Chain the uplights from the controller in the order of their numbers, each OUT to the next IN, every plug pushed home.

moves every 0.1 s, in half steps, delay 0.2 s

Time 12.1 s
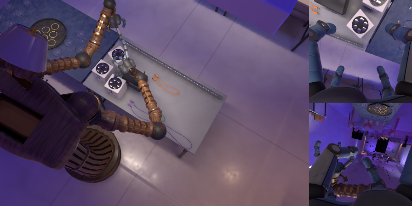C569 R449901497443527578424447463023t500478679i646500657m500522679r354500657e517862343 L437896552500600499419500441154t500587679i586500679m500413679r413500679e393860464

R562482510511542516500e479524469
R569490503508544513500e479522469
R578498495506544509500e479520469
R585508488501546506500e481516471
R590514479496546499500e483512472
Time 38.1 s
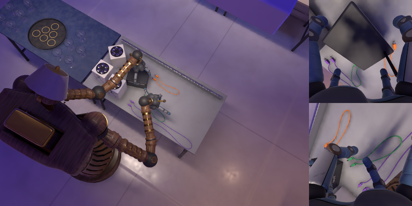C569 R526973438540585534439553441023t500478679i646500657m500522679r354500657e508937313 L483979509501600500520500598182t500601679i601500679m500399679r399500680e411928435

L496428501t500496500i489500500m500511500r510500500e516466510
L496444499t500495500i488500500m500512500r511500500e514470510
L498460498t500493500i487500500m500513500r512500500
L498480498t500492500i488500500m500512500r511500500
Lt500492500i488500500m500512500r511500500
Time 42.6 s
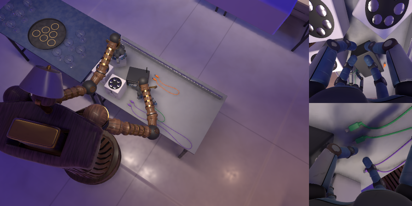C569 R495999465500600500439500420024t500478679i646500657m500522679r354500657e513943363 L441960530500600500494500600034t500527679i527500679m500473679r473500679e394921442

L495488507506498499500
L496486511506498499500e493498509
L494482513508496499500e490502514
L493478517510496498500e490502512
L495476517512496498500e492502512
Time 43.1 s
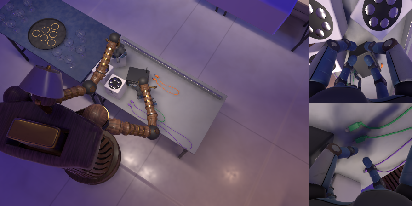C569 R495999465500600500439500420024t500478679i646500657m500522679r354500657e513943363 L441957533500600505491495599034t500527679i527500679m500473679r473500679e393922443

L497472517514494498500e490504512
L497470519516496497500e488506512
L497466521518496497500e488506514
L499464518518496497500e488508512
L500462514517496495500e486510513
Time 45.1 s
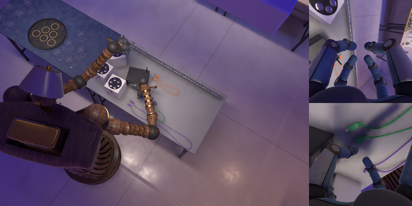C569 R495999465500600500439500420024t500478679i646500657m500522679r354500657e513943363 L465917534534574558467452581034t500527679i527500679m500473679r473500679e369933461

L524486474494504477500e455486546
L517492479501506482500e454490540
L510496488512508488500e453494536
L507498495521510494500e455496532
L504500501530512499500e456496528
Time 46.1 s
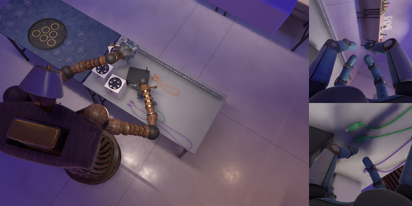C569 R495999465500600500439500420024t500478679i646500657m500522679r354500657e513943363 L475914529554545571475428564034t500527679i527500679m500473679r473500679e344931478

L495518470541522515500e456508514
L492524465539524518500e453508512
L489532459538524518500e451510508
L484536452534524519500e450510506
L479540449530526521500e450510506
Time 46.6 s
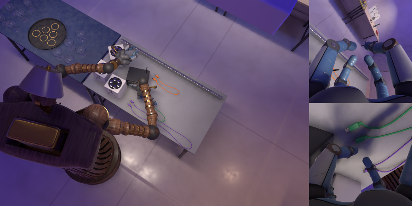C569 R495999465500600500439500420024t500478679i646500657m500522679r354500657e513943363 L475919521564526573500406533034t500527679i527500679m500473679r473500679e331933480

L477542447528524522500e450510504
L475542447523522518500e454510502
L475538449521522517500e458510501
L476536451519520517500e460508501
L476532453517518515500e465506500
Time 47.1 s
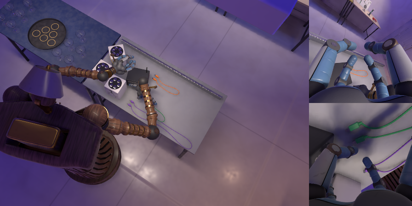C569 R495999465500600500439500420024t500478679i646500657m500522679r354500657e513943363 L470931506574522563524403506034t500527679i527500679m500473679r473500679e317937481

L476530455514516512500e467506499
L479526459512514510500e471506499
L480522465512514510500e475504498
L481520469510512509500e477502498
L483516470507510507500e482502499
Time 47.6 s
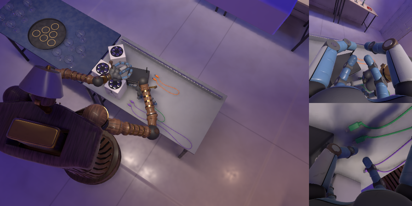C569 R495999465500600500439500420024t500478679i646500657m500522679r354500657e513943363 L465939494580523555535407488034t500527679i527500679m500473679r473500679e308939480

L486512478505508505500e488502498
L491508481505506503500
L494504487
L495502493500502502500
hold
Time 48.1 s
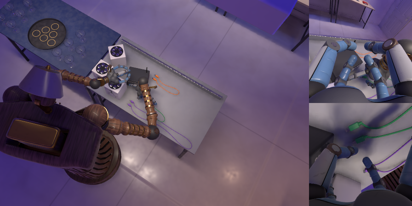C569 R495999465500600500439500420024t500478679i646500657m500522679r354500657e513943363 L462942488583524551538410481034t500527679i527500679m500473679r473500679e305940479

hold
R508508499
R518518499
R522522500
R520522501
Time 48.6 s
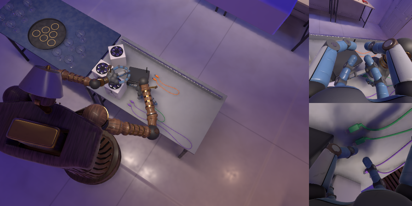C569 R497999465500600500439500420024t500478679i646500657m500522679r354500657e513943362 L462943488583525551539410481034t500527679i527500679m500473679r473500679e304939479

R516524499502500498500
R512522498
R506518499
R502516500
R498516498
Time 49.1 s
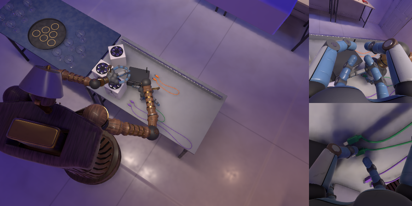C569 R502999466500600500440500420024t500478679i646500657m500522679r354500657e512944362 L462943488583525551539410481034t500527679i527500679m500473679r473500679e304939479

R498514498
R498508498
hold
hold
Rt500502500m500498500
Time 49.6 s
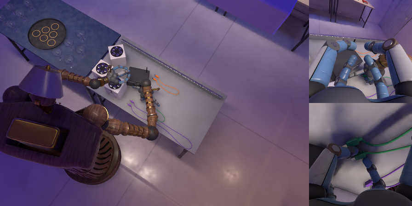C569 R502999466501600500440501420023t500479679i646500657m500521678r354500657e512944362 L462943488583525551539410481034t500527679i527500679m500473679r473500679e304939479

Rt500504500m500496500
Rt500504500
Rt500504500m500496500
Rt500504501m500496501
Rt500504500
Rt500502498i499500501m500496497r501500501
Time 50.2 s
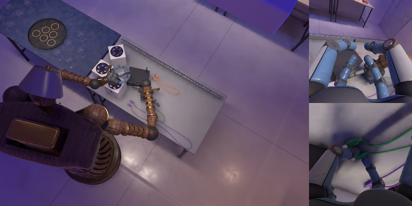C569 R502999466501600500440501420014t500483679i646500657m500517678r354500657e512944362 L462943488583525551539410481034t500527679i527500679m500473679r473500679e304939479

Rt500507494i494500505m500489492r506500505
Rt500512492i493500506m500482488r507500506
Rt500512493i492500506r508500506
Ri492500506r508500506
Ri492500506m498484490r508500506
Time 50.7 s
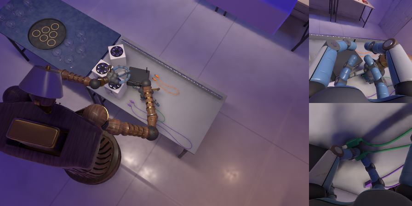C569 R502999466501600500439501420009t500486677i641500662m501514677r359500662e512945362 L462943488583525551539410481034t500527679i527500679m500473679r473500679e304939479

Ri492500505m497484490r508500505
Ri492500505r508500505
Ri492500505r508500505
R498500498500498500500i492500505r508500505
R497498492500482502500i491500505r509500505
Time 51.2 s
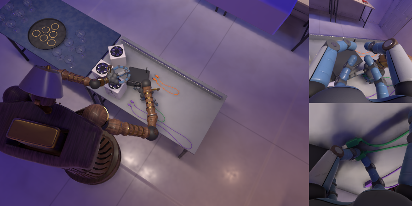C569 R502999466501600500440501420009t500486677i629500670m501514677r371500670e512945362 L462943488583525551539410481034t500527679i527500679m500473679r473500679e304939479

R496496487500462502500
R495498483500452500500i494500503r506500503
R495500483500452500500
R495500483500454500500
R493502485500462500500t500508495m497488493
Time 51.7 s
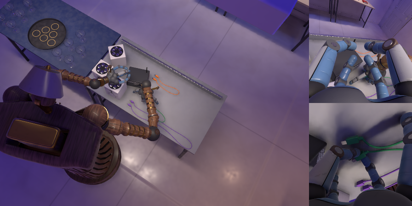C569 R501999463500600500465501406009t500486677i618500676m501514677r382500676e516939359 L462943488583525551539410481034t500527679i527500679m500473679r473500679e304939479

R496502490498478500500t500503499i500500499m499496498r500500499
Rt500499500i501500499m500501500r499500499
Rt500499500m500501500
Rt500498500m500501500
Rt500497500i501500500m500502500r499500500
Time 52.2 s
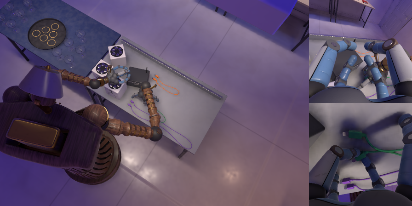C569 R501999461500600500488500401011t500485677i617500676m501516677r383500676e518936359 L462943488583525551539410481034t500527679i527500679m500473679r473500679e304939479

hold
Rt500497501m500502500
R498498500t500497501m500502500
R496482501m500502500
R494464501t500497501m500501500
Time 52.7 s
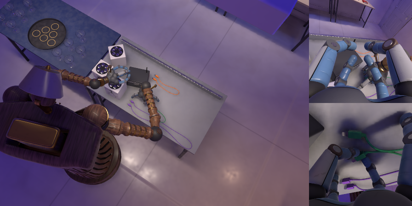C569 R501999461500600500488500401014t500484676i619500676m501517677r381500676e518936359 L462943488583525551539410481034t500527679i527500679m500473679r473500679e304939479

R488456500i505500498r495500498
R478456502t500499501i513500493m500501501r487500493
R474462502t500499501i517500490m499502502r483500490
R476470502t500499501i515500490m499503502r482500487e500502510
R484482503i513500491
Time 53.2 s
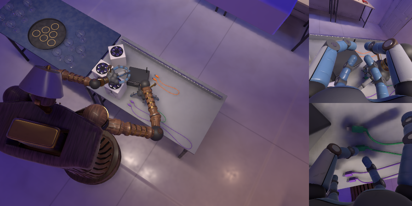C569 R498999461500600500487500401019t500480678i627500672m501519677r373500672e520933360 L462943488583525551539410481034t500527679i527500679m500473679r473500679e304939479

Rt500499500i510500492r490500492
R498498498t500499500i507500494
Rr496500497
R498498498500502500500i503500497
R499498504500516500500
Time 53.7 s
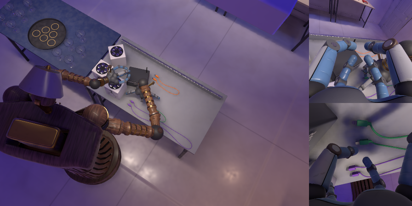C569 R495999461500600500487500401023t500479678i644500660m500521679r355500658e520933360 L462943488583525551539410481034t500527679i527500679m500473679r473500679e304939479

R502498510500532500500
R504498513500546500500i504500496
R504498513500554500500
R504498513502548500500
R501498508502534498500
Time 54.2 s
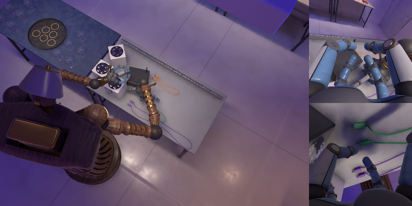C569 R496999464499600500460499408023t500478678i643500660m500521679r354500658e516938362 L462943488583525551539410481034t500527679i527500679m500473679r473500679e304939479

R501498504500518498500
R498498500
hold
hold
R498514498
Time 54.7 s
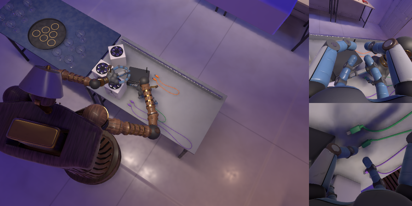C569 R497999466500600500441500419023t500478678i643500660m500521679r354500658e514941363 L462943488583525551539410481034t500527679i527500679m500473679r473500679e304939479

R498530498500498500500
R498532500
R498528500
R496526499
R498522498
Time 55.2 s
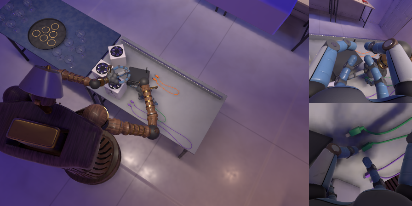C569 R497999466500600500442499419023t500478678i643500660m500521679r354500658e513943363 L462943488583525551539410481034t500527679i527500679m500473679r473500679e304939479

R498518498
R498516498
R498508498
R498502498
Rt500501501i503500497m500498501
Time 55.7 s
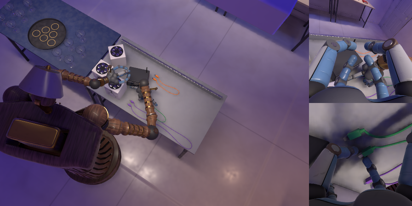C569 R497999466500600500442500419022t500479678i643500660m500521678r354500658e512944363 L462943488583525551539410481034t500527679i527500679m500473679r473500679e304939479

Rt500503501m500496501
Rt500504500
Rt500505500i503500497m500495500
Rt500505500m500495500
Rt500504500m500495500
Rt500504500m500495500
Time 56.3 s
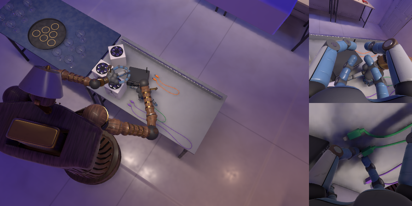C569 R497999466500600500442500419012t500484678i642500661m500515679r354500658e512944363 L462943488583525551539410481034t500527679i527500679m500473679r473500679e304939479

Rt500504500m500495500
Rt500503498m500496497
Rt500507495i501500499m500489493r503500503
Rt500512491i496500503m500482487r508500506
Rt500512492i493500505m500481488r509500508
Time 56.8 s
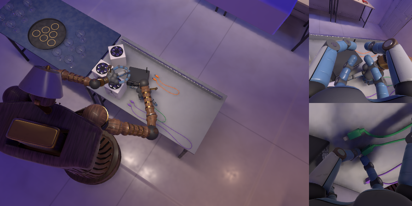C569 R497999466500600500442500419004t500487679i642500661m500511679r354500658e512944363 L462943488583525551539410481034t500527679i527500679m500473679r473500679e304939479

Rt500512493i493500505r508500506
Ri496500503r508500506
Ri499500500r508500506
Ri501500499r508500505
Ri501500499r508500505
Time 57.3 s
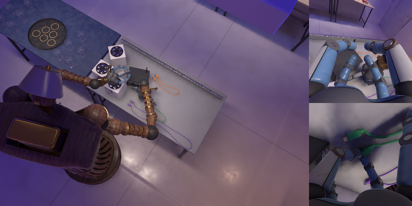C569 R497999466500600500442500419002t500488677i629500671m500510677r366500667e512944363 L462943488583525551539410481034t500527679i527500679m500473679r473500679e304939479

R497496496r504500503
R497480494r505500503
R496460490i504500497r503500501
R492442479r498500498
R491430469502500500500
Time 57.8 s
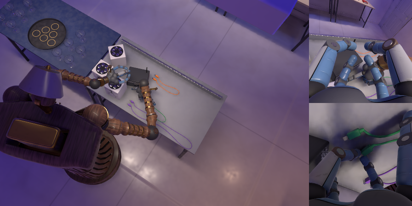C569 R497999465500600500442500419002t500488678i625500674m500510677r376500674e513943362 L462943488583525551539410481034t500527679i527500679m500473679r473500679e304939479

R498416478507506505500e506490473
R508408497512516512500
R518416521520526521500
R527428542527532528500
R534440559530536534500
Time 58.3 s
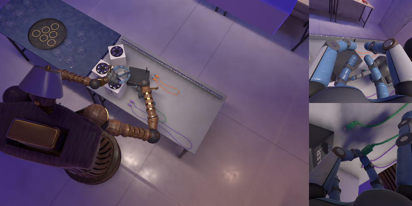C569 R497994462494600508435503424002t500488678i623500675m500510677r378500675e514942354 L462943488583525551539410481034t500527679i527500679m500473679r473500679e304939479

R538448569530538535500
R535452563529536538500
R533454551527534540500 L500498500
R532454543525534542500 L516504497
R529454540524532547500 L534510496
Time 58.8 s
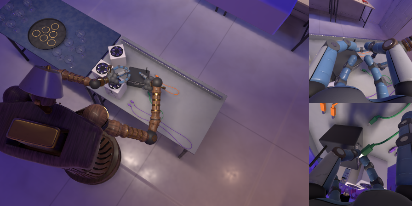C569 R505979480470587538414492449002t500488678i623500675m501510677r378500675e507949355 L462943488583525551539410481034t500527679i527500679m500473679r473500679e304939479

R529454538522530547500 L556516495
R529456538522528547500e481518517 L572522496
R527456538520524549500e485514521 L582526494e582510480
R524458536518520548500e488514526 L586526494502500498500e583508478
R519466529515516540500 L581528497e580502481
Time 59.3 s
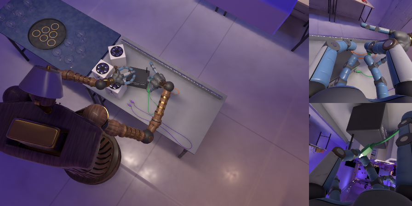C569 R513966492451559563413460470002t500488678i623500675m501510677r378500675e502955359 L477947488583525551539410481034t500527679i527500679m500473679r473500679e321940477

R514474520511510529500m498483489 L571528500
R504486510507506515500 L560528504
Rm499482489 L548530508
R496496499 L536526508
L525520506
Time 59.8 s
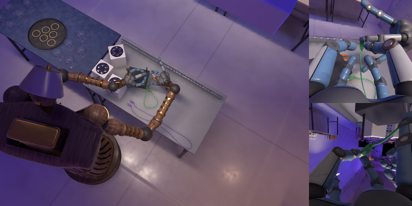C569 R517959499444539573425439474002t500488678i623500675m501510677r378500675e500957363 L498956489583524551538410480034t500527679i527500679m500473679r473500679e338940473

L513510504
L502502502
hold
hold
hold
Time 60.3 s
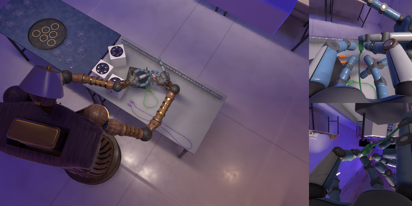C569 R517958499444539573425440474002t500488678i623500675m501510678r378500675e500957363 L503960491583524551538410480034t500527679i527500679m500473679r473500679e342940472

hold
R496498499
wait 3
L504510501504500489500
L513522504507502481500
L516530501505506479500
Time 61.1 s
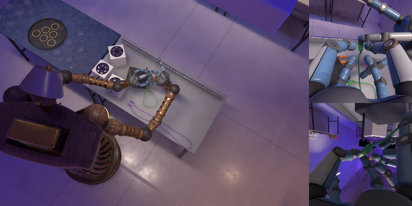C569 R517958499444539573425440474002t500488678i623500675m501510678r378500675e500957363 L504961492583521551535409479034t500527679i527500679m500473679r473500679e342942470

L515526504503510481500
L515518504500512490500
L516510501498512498500
L514504502495506507500
L510504500494500515500
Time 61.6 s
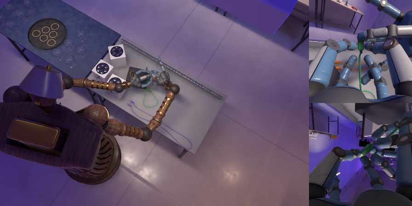C569 R517959499444539573424440474002t500488678i623498675m501510678r378500675e500957363 L510966493589510544523406475034t500527679i527500679m500473679r474500678e343948465

L506502499r498499501
hold
L500500498
Lr496498502
L500498498500498502500t500498500i497500500m500502500r500498501
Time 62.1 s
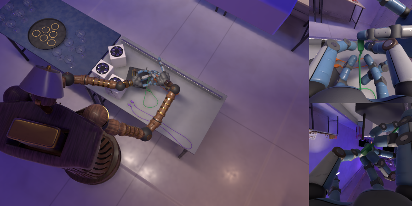C569 R517959499444539573424440473002t500488678i623497674m501510678r378500675e500957363 L511967493589517543529407478034t500527679i527500679m500473679r475501678e345943469

L502500500500494502500t500499500i498500499m500502499r500498500
L502502500503490504500t500496498i493500497m500507497r505499497
L504502499503488506500t500496500i497500500m500504500r502499500
L504502501503486504500t500498499i497500499m500503499r502499500
L502502500502490502500t500495498i493501497m500506498r504499499
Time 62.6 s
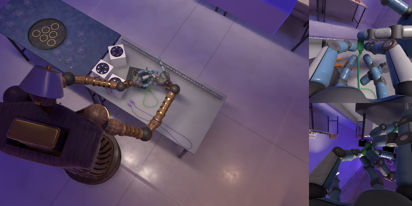C569 R517959499444538573424440473002t500488678i623496674m501510678r378500675e500957363 L512968493586520547533408479026t500524678i523500677m500478677r480501676e348941468

L500500500t500492495i487501492m500511493r509499495
Li488501493m500509495r506498496
Lt500492496m500507496r505499497
Lt500493497i489502495m500505498
hold
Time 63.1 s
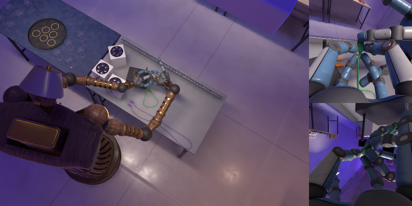C569 R517959499444539573424440473002t500488678i623497675m502510677r378500675e500957363 L512968494584520550534408480017t500522677i520498676m500485674r487501673e349941467

Lm500504498
hold
hold
R498498498500500500500
Rm496482489
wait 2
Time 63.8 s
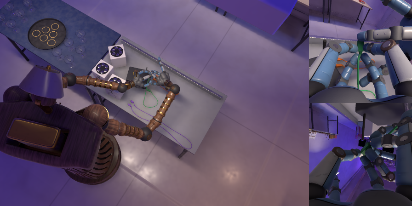C569 R517959499443538573424441473002t500488678i623498675m502510678r378500675e500957363 L512968494584520551534408480017t500522677i520498676m500485674r487501673e350942467

R498496498500500500500
hold
hold
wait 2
Rt500506496i500501500m498491494r497500498
Rt500499500i501500500m500499500r499500500
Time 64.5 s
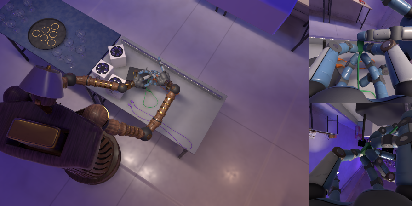C569 R517959499443538573424441472002t500488678i623498675m501510678r378500675e500957363 L512968494584520551534408480017t500522677i520498676m500485674r487501673e350942467

Rm500501500
Rt500499500i502500499m500502500
Rt500499499m500502499 Lt500496498i494502497m501500500r500499500
Rt500498500i502501499m500503500r499500499
Rt500492500i505502497m499509501r488500492
R496498499i514503491r487500491 Lr500499500
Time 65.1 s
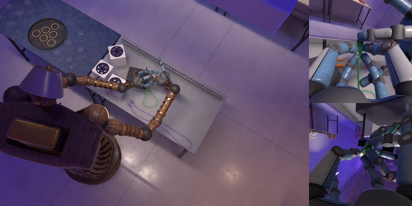C569 R517959499443538573424441473007t500485678i624498674m502512678r377500675e500957363 L512968494584520551534408480017t500522677i520497676m499485674r487501674e350942467

Rt500496501i522503483r487500491
Ri517502487r489500491
R501494492498502500500i507500494m499502500r489500491
R505488483498502502500i504499496
R510482476
